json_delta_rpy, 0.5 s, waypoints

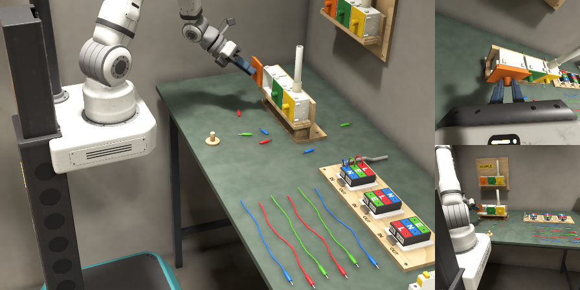R 538 91 144, 69 -38 -61, -4 -87 49, 16. Base. Camera -233 -1553 1015, 31 78 -54, 93 -37 0

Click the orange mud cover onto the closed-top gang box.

{"arm": {"position": {"x": 2.7, "y": -5.2, "z": -9.0}, "rotation": {"roll": -0.3, "pitch": -0.1, "yaw": -0.1}, "grip": 0.00}}
